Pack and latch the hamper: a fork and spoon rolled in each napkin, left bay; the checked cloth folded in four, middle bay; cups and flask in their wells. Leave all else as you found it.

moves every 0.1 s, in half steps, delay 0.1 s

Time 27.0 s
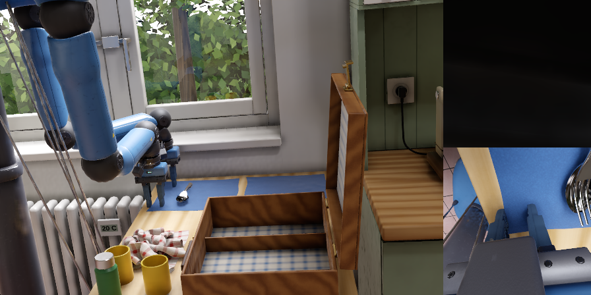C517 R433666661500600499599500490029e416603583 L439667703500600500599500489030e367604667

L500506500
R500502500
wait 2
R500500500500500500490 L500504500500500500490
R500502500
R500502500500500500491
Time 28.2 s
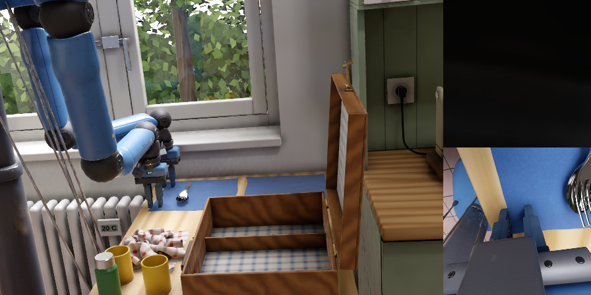C517 R433667661500600500599500490020e416603583 L439667703500600500599500489020e368604667

R500504500500502500490 L500504500500500500490
L500506500500500500490
R500504500500500500500 L500504500500500500490
hold
R502504500
hold
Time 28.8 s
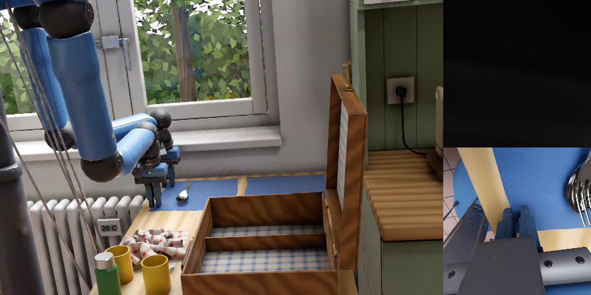C517 R432667661500600500599500489011e416603583 L439667703500600500599500489011e368604667

hold
hold
R502504500500500500494 L500506500500500500495
R502504500500500500494 L500506500498500500495
R502504500500500500494 L500504500498500500495
L500504500500500500500
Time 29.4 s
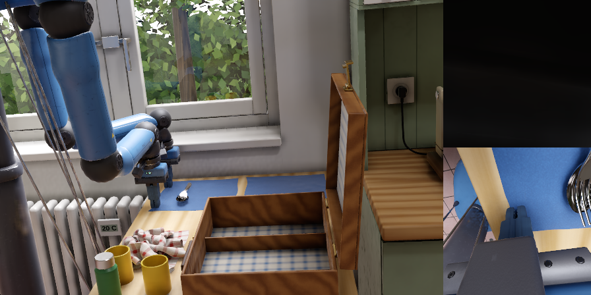C517 R433667661500600500599500489001e416603583 L439667703500600500599500489003e368604667

hold
hold
L500506500
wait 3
L500504500
R500506500
hold
R502504500 L500506500
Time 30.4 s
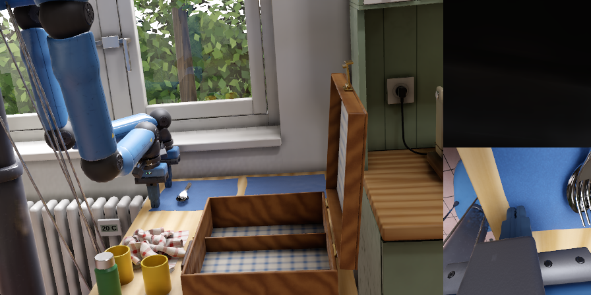C517 R433667661500600500599500489001e416603583 L439667703500600500599500489000e368604667

hold
R500504500
hold
hold
L500504500
R500506500
hold
R500504500 L500506500
hold
hold
hold
L500504500
hold
R500506500
L500506500
R500504500
hold
hold
hold
L500504500
R500506500
hold
R500504500 L500506500
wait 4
R500506500 L500504500
hold
hold
R500504500 L500506500
hold
hold
hold
L500504500
hold
R500506500 L500506500
hold
hold
hold
R502496498 L500496500
R502490498 L502490500
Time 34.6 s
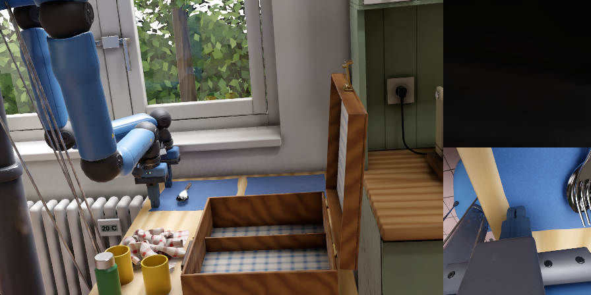C517 R433667661500600500599500489001e416603583 L439667703500600500599500489000e368604667

R502490500 L502490500
hold
hold
hold
R504498496500500500540 L504500498500500500540
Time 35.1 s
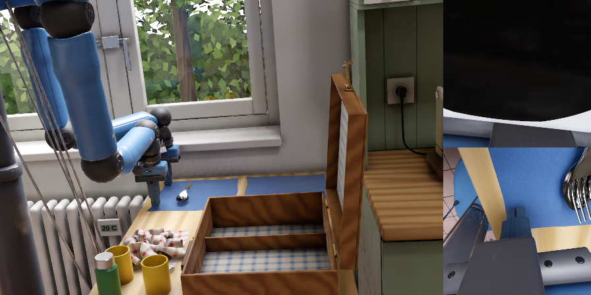C517 R433665660500600500599500489001e416604582 L439665703500600500599500489000e368604667

R509498491500500500540 L510498497500500500540
R511498489500500502540 L512496499500500500540
R509498489500498502540 L510498499500500500540
R509498489500498500540 L510500497500500500540
R509500489500500498540 L510500497500500500535
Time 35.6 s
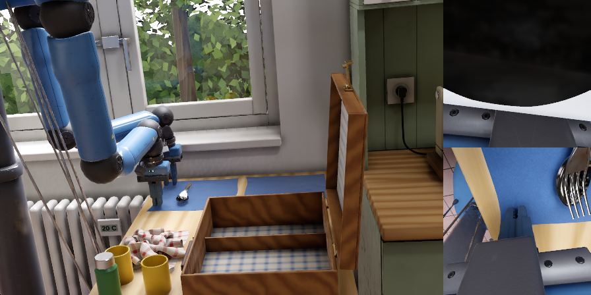C517 R435665658499600500599501490011e416604581 L441665703500600500599500489025e369604668

R507504493500500500534 L506504500
R506508496 L504508500
hold
hold
hold
